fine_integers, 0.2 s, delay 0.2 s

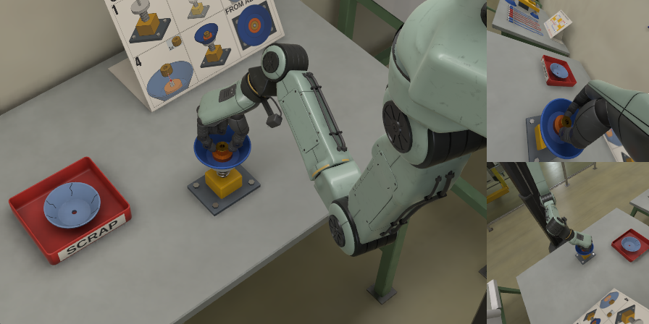R 557 -155 145, -1 1 -100, 86 51 0, 10, tips 17 35 148, 21 76 150, 8 52 82, -13 48 74. Base. Camera -127 683 1442, 37 -50 -78, -81 -59 -1
55663,-15452,14490,-15456,-27248,-24,985,1714,3505,14811,2087,7554,15008,846,5247,8242,-1330,4826,7357,0,0,0

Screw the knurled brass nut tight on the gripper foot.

55643,-15421,14549,-22653,-21776,15,0,2210,4918,14497,2296,6061,14510,850,5249,7671,-1331,4940,7008,-4,2,-1
